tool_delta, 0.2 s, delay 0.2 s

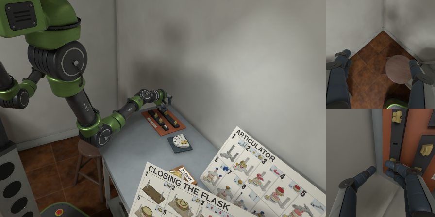R 91 751 1157, 45 77 46, -63 64 -44, 20, tips 0 -20 146, 12 18 147, -12 18 147. L -577 797 1398, 11 80 59, 95 9 -29, 126, tips 0 75 145, 12 -74 147, -12 -74 147. Base. Camera 849, 5 56 83, 100 -9 0

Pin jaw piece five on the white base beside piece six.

R436501530434514516499t500501500i500500500m500500500 L500500500 B500500500
